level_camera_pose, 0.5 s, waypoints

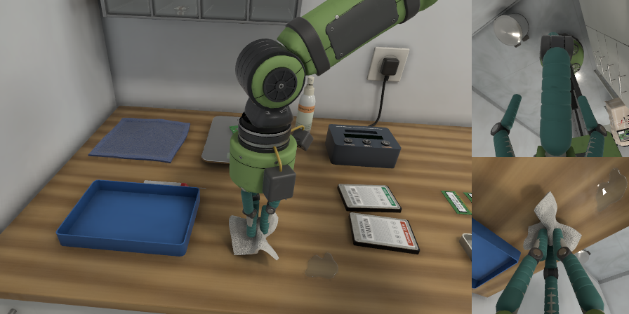R 41 346 353, 0 100 0, 98 0 -20, 9. L -128 110 -24, 0 100 0, 8 0 100, 102. Camera 401, 2 54 84, 100 -3 0
R510587338500600500598500480009 L468528244500600500508500600102

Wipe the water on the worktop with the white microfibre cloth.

R519591337500600500598500480007
